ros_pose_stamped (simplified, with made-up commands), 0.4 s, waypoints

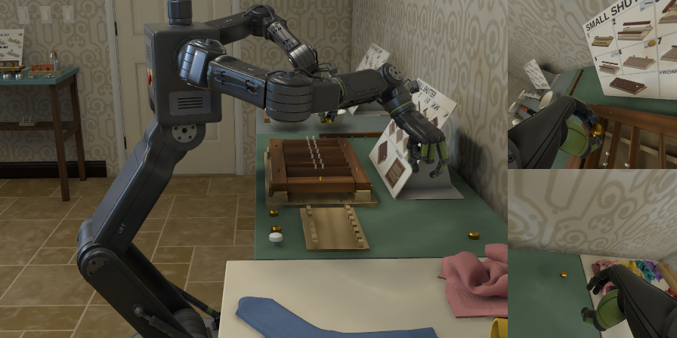R 501 -470 152, 0 0 -100, 55 -83 0, 32, tips 15 24 124, 24 70 125, 6 70 125, -10 40 67, -21 39 59. L 478 101 152, -1 0 -100, -87 -50 1, 16, tips 15 -30 125, 24 -63 125, 6 -58 125, -10 -43 56, -22 -42 51. Base. Camera -208 -1700 588, 23 93 -30, 97 -25 -2
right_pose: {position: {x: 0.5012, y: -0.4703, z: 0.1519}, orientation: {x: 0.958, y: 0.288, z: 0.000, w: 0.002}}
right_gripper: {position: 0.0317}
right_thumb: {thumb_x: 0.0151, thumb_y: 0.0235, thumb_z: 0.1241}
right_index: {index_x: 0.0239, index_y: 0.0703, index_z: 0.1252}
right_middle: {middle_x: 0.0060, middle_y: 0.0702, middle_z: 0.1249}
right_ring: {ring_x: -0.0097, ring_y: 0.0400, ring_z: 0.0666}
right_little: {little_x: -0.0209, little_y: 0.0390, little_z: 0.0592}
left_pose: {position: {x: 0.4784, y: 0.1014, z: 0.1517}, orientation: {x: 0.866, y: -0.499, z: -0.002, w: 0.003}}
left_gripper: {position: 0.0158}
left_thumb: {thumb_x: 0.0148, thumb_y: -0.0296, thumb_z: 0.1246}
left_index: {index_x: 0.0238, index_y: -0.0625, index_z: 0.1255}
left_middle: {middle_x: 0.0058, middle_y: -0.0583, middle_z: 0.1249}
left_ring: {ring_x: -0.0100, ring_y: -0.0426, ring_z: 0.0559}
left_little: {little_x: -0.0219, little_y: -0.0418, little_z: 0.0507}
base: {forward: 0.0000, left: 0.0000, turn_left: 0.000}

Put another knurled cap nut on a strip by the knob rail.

right_pose: {position: {x: 0.5758, y: -0.5086, z: 0.1414}, orientation: {x: 0.912, y: 0.410, z: 0.005, w: 0.007}}
right_gripper: {position: 0.0321}
right_thumb: {thumb_x: 0.0152, thumb_y: 0.0235, thumb_z: 0.1241}
right_index: {index_x: 0.0239, index_y: 0.0704, index_z: 0.1249}
right_middle: {middle_x: 0.0060, middle_y: 0.0704, middle_z: 0.1250}
right_ring: {ring_x: -0.0097, ring_y: 0.0400, ring_z: 0.0667}
right_little: {little_x: -0.0215, little_y: 0.0390, little_z: 0.0589}
left_pose: {position: {x: 0.4784, y: 0.1011, z: 0.1518}, orientation: {x: 0.866, y: -0.499, z: -0.002, w: 0.003}}
left_gripper: {position: 0.0010}
left_thumb: {thumb_x: 0.0168, thumb_y: -0.0490, thumb_z: 0.1186}
left_index: {index_x: 0.0219, index_y: -0.0519, index_z: 0.1219}
left_middle: {middle_x: 0.0055, middle_y: -0.0494, middle_z: 0.1208}
left_ring: {ring_x: -0.0101, ring_y: -0.0429, ring_z: 0.0558}
left_little: {little_x: -0.0211, little_y: -0.0410, little_z: 0.0511}
base: {forward: 0.0000, left: 0.0001, turn_left: 0.000}
